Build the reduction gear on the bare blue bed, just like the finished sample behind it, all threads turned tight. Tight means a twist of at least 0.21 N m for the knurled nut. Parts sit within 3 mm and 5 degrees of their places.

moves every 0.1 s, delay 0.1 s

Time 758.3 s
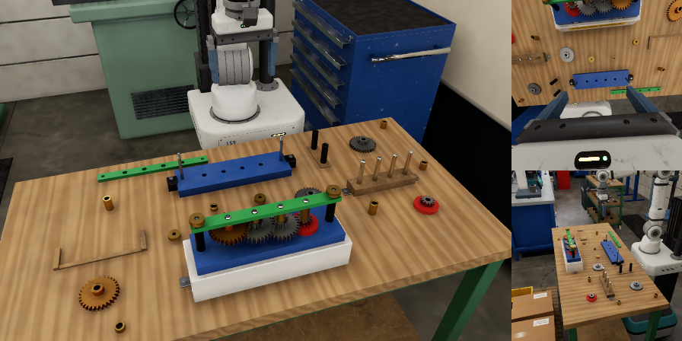C540 R494600444500600500404500473110e484533536

hold
B498500494
B493500479
B488500458
R499499501 B485500443
R499500500 B485500435
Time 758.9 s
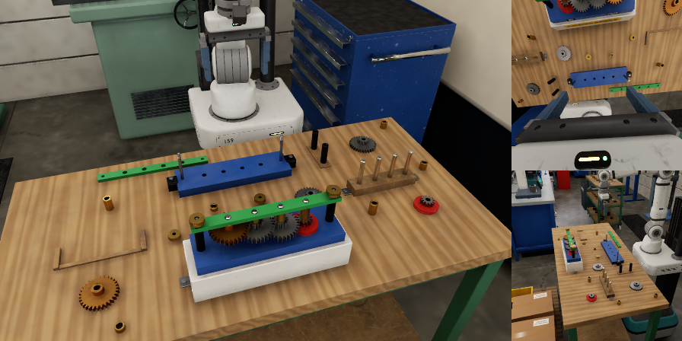C540 R489600447500600500403500478110e483533539

B488500439
R500500500 B493500456
hold
hold
R501500500
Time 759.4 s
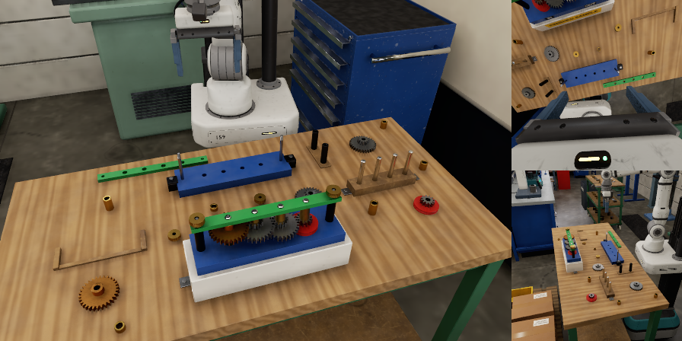C540 R475600450500600500401500489110e480533543

R501500500
hold
hold
hold
R510501499500501500460 B500500500
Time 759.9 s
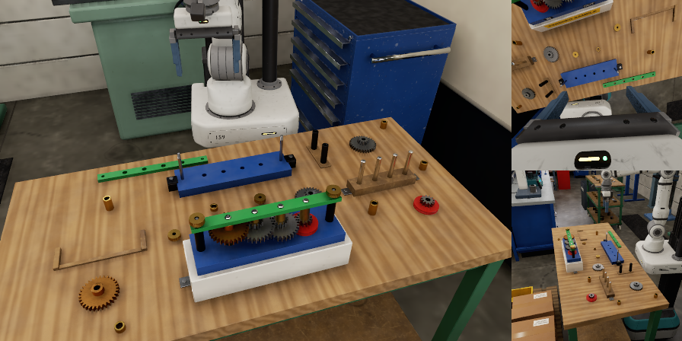C540 R475600450500600500401500490110e480533543

R521503500500504500460
R534510499500512500460
R543517499500519500500
R547522498500522499460
R548524498500523499460
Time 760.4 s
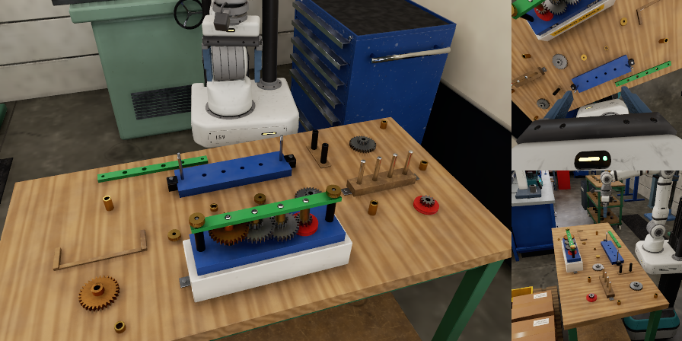C540 R491606450499600500401499510087e480533542

R548524498500523499460
R549524498500523499460
R548525498500524499464
R548525498500524500500
R548525498500523500500
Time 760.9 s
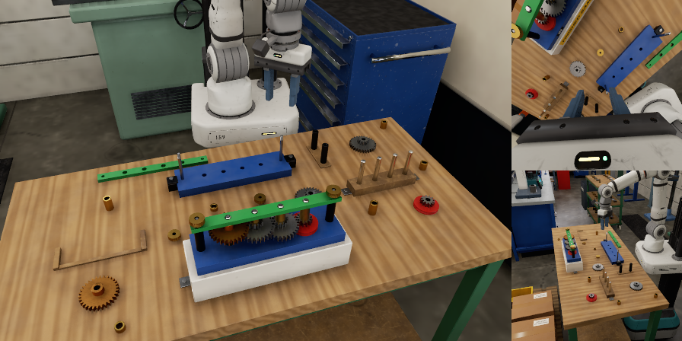C540 R515618449500600500412500548047e484534533

R549524498500523499500
R549524498500524499500
R549524498499524499500
R548525498499523499500
R547526498500523499500
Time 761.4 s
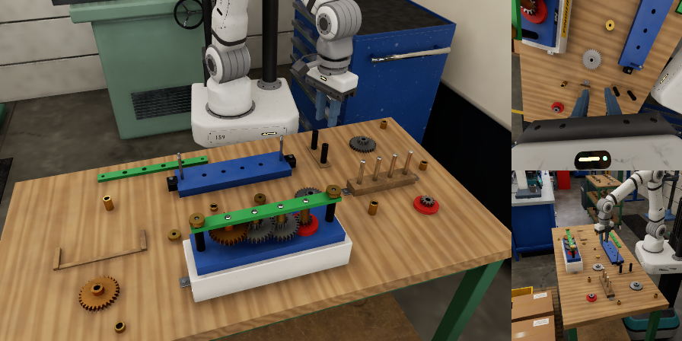C540 R544632448500600500445500583029e494537521

R545529498500522499500
R541532498500519499500
R531530498500512499500
R520526498
R510520499
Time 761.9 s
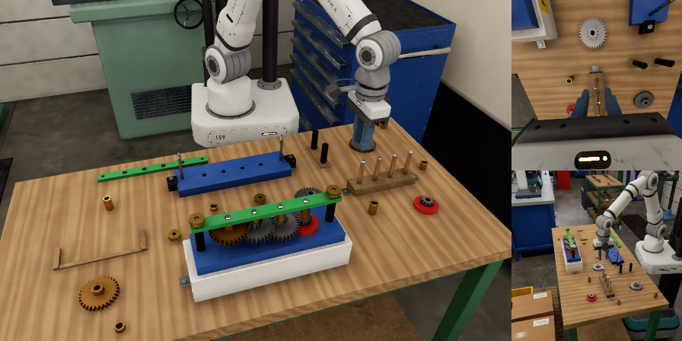C540 R564648447500600500473500596029e509544509

R505513500
R502508500500500500500
R500505500
hold
hold
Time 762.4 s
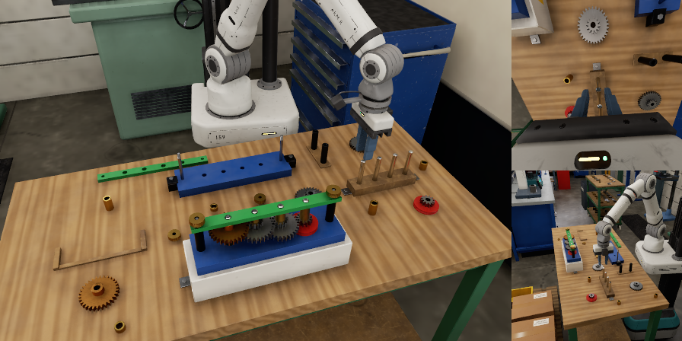C540 R567654447500600500473500596029e513547506

R500500500
hold
R500501501
R502507502
R503514504
R503521503
R501522501
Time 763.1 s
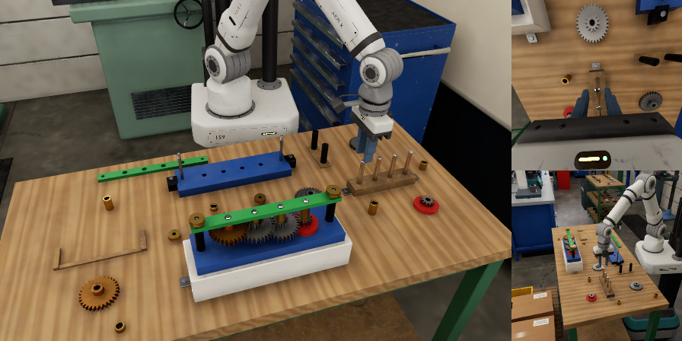C540 R567657448500600500473500596029e514547505

R500518500
R500513500500500500472
R500508500
R500505500
hold
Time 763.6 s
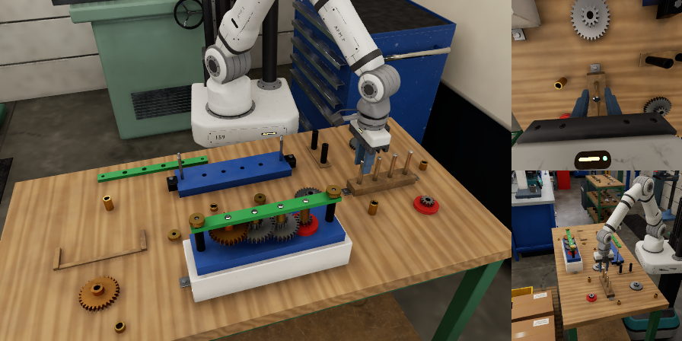C540 R568666448500600500473500596027e517550502

hold
hold
hold
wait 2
R500488500
R499476500
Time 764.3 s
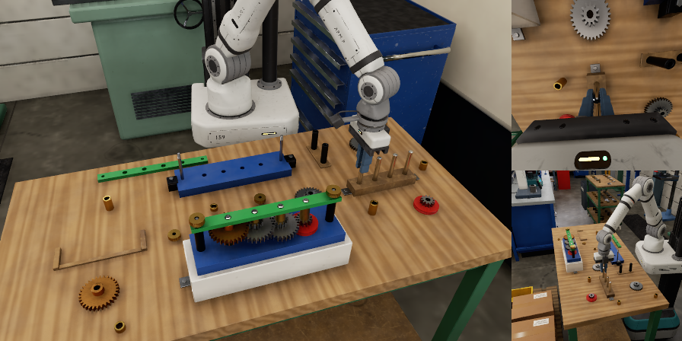C540 R568667448500600500473500596011e517550502

R499466500
R497464501
R484474502
R467488503
R454497504
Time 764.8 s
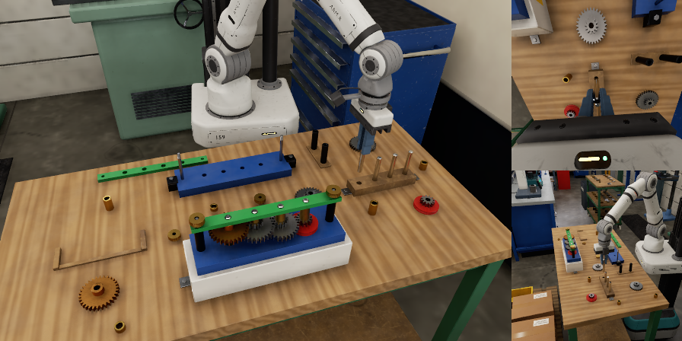C540 R565652448500600500473500596011e511545508

R448501505
R445503505
R445504505
R445504505
R445503505
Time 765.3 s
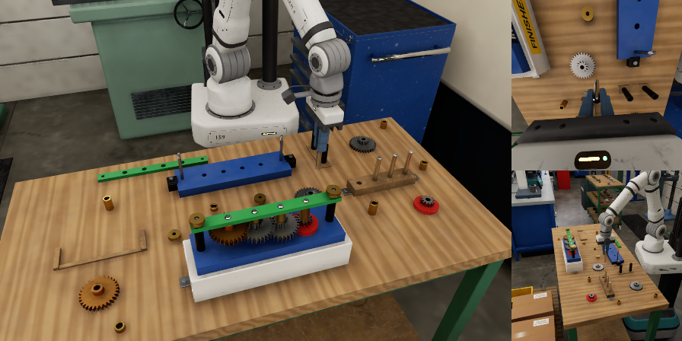C540 R537652451501600500473500596011e497539515

R445503505
R445503505
R445503505
R445503505
R444503505
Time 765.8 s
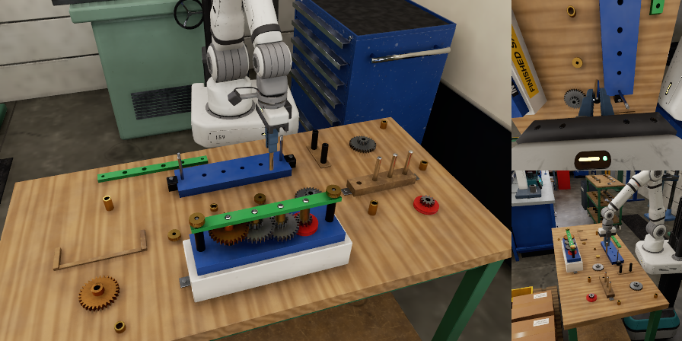C540 R507654454501600500473500596011e486536523

R444503505
R445503504
R447503504
R454503504
R464504503
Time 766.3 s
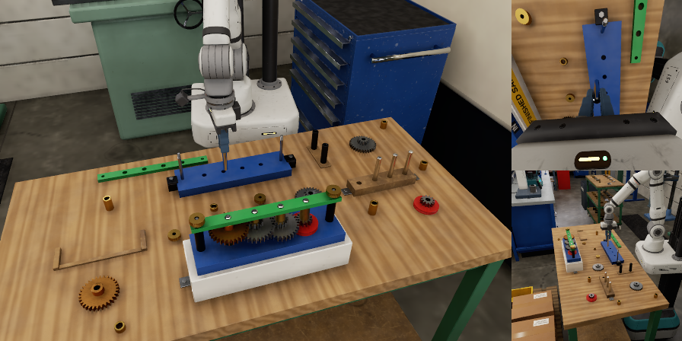C540 R480656456501600500473500596011e479535526

R476506502
R486507500
R494506500
R498504500
R500502500
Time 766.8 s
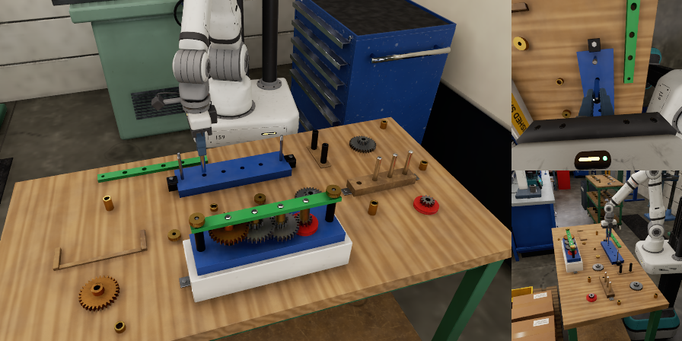C540 R465659458500600500473500596011e476535524

hold
hold
hold
R500502500
R500504501
R500505501
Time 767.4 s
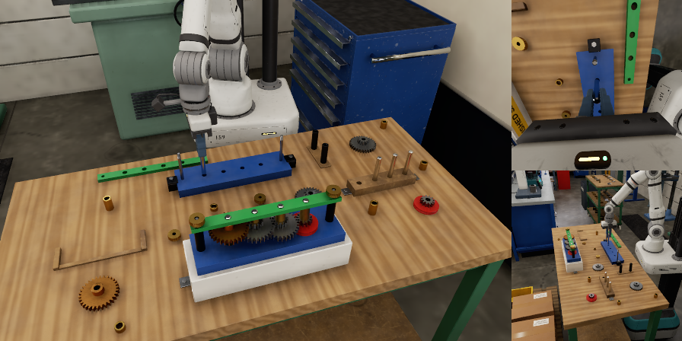C540 R465660458500600500473500596011e476536523

R500505500
R500505500
R500505500
R500506500
R500506499
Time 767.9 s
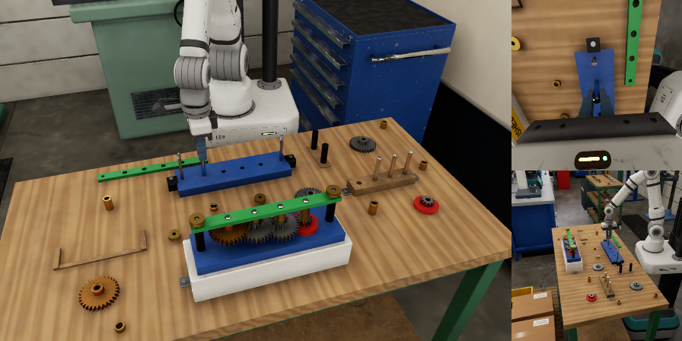C540 R465663458500600500473500596011e476536521

R500505499
R500505500
R500505500
R500505500
hold
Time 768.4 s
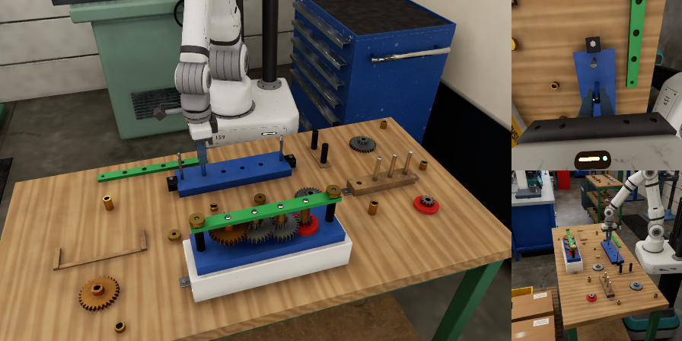C540 R465666458500600500473500596011e475537518

hold
R500500500
hold
hold
hold
R500500500500500500513
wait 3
R500497500
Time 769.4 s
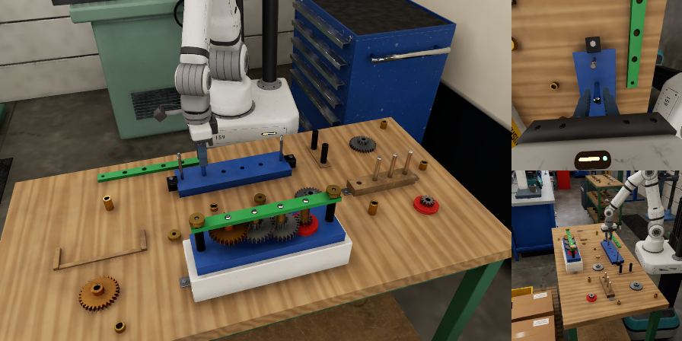C540 R465667458500600500473500596024e475537518

R500487500
R501475500500500500504
R503461500
R508455499
R519463499
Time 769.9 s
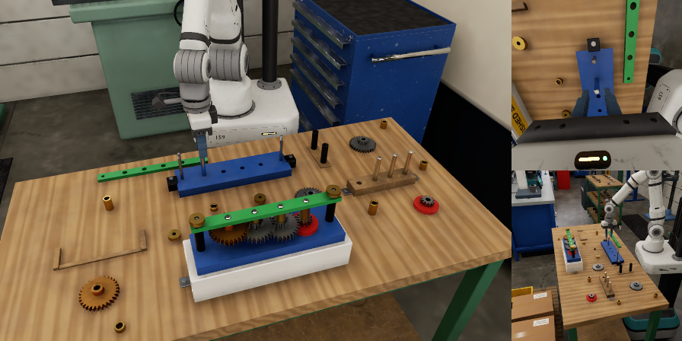C540 R466656458500600500473500596028e477535526

R532478498
R545492497
R552501497
R555504497
R555504497
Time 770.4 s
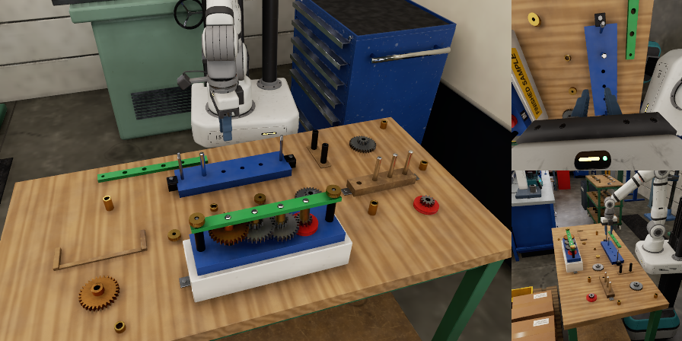C540 R485646457499600500473500596028e480534533

R555505497
R555505496
R555505496
R555504497
R555504497
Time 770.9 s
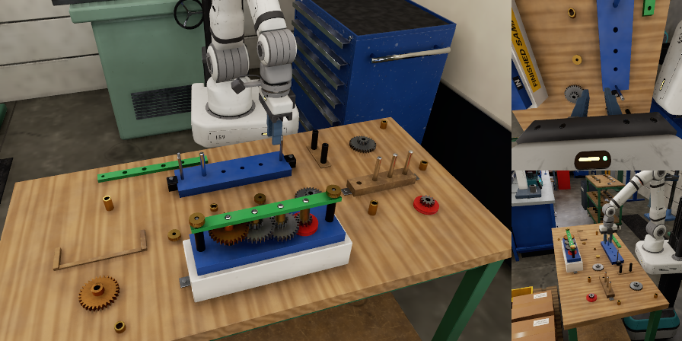C540 R514648455499600500473500596028e487535526

R555505497
R556505496
R556505496
R555505497
R555505497
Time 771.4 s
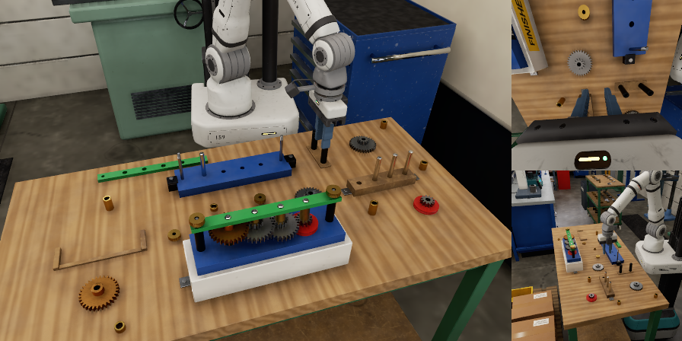C540 R541650453499600500473500596028e499539516

R555504496
R552504496
R543505497
R532505499
R520506499
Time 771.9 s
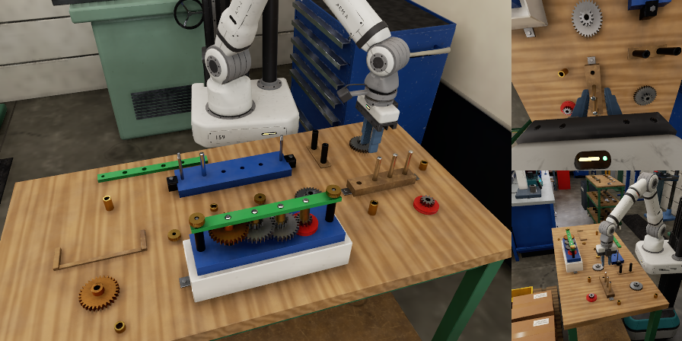C540 R572652451499600500473499596028e515547508

R511506499
R504506499
R501504500
hold
hold
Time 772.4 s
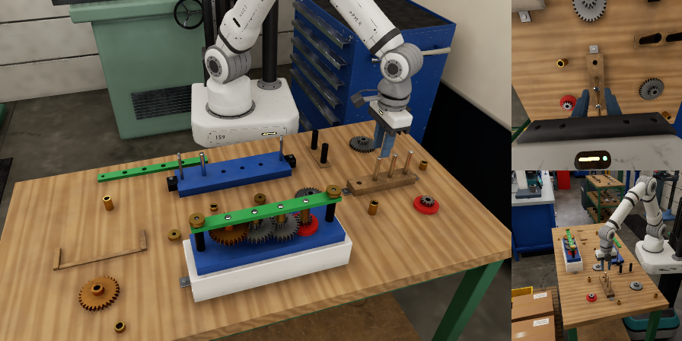C540 R578655451500600500473500596028e519549506

R500511500
R500521500
R501524500
R500520500499500500472
R500514500
